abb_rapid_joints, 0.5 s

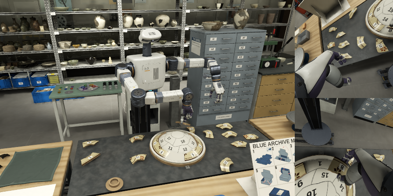R joints 73 4 -82 78 83 -88 -58, 486 66 112, 26 -34 -91, -60 68 -42, 46, tips 15 16 124, 24 77 125, 6 76 125, -10 42 56, -22 41 51. L joints 79 80 -76 117 79 -80 37, 447 369 213, -34 1 -94, -94 0 34, 54, tips 15 -12 124, 24 -81 125, 6 -81 126, -10 -40 66, -21 -39 59. Torso joints 770. Base. Camera 1514 -698 849, -83 39 -40, 44 90 -2
T_ROB_R: MoveAbsJ [73.0,4.3,-82.2,78.5,83.2,-87.7,-58.0], vmax, fine, tool0;
T_ROB_R: g_MoveTo 45.5;
T_ROB_R: Set_thumb [15.4,16.1,124.0];
T_ROB_R: Set_index [23.6,77.1,125.0];
T_ROB_R: Set_middle [6.2,76.3,124.9];
T_ROB_R: Set_ring [-10.0,42.1,56.3];
T_ROB_R: Set_little [-21.7,41.5,51.4];
T_ROB_L: MoveAbsJ [78.9,80.1,-75.7,117.1,79.3,-80.5,37.1], vmax, fine, tool0;
T_ROB_L: g_MoveTo 53.6;
T_ROB_L: Set_thumb [14.7,-12.3,124.3];
T_ROB_L: Set_index [24.0,-80.8,125.3];
T_ROB_L: Set_middle [6.4,-81.1,125.5];
T_ROB_L: Set_ring [-9.9,-40.2,65.8];
T_ROB_L: Set_little [-21.1,-39.5,59.4];
Set_torso [769.8];
Set_base [0.0,0.0,0.0];

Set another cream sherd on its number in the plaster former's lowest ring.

T_ROB_R: MoveAbsJ [71.3,-0.3,-83.8,71.9,80.5,-85.4,-59.0], vmax, fine, tool0;
T_ROB_R: g_MoveTo 31.0;
T_ROB_R: Set_thumb [16.0,26.5,123.2];
T_ROB_R: Set_index [22.9,70.5,124.1];
T_ROB_R: Set_middle [6.1,70.9,123.8];
T_ROB_R: Set_ring [-10.4,41.6,56.8];
T_ROB_R: Set_little [-21.1,40.6,52.1];
T_ROB_L: MoveAbsJ [78.9,80.3,-75.7,117.1,79.4,-80.3,37.0], vmax, fine, tool0;
T_ROB_L: g_MoveTo 53.8;
T_ROB_L: Set_thumb [14.7,-12.6,124.3];
T_ROB_L: Set_index [23.9,-80.4,125.3];
T_ROB_L: Set_little [-20.8,-39.5,59.5];
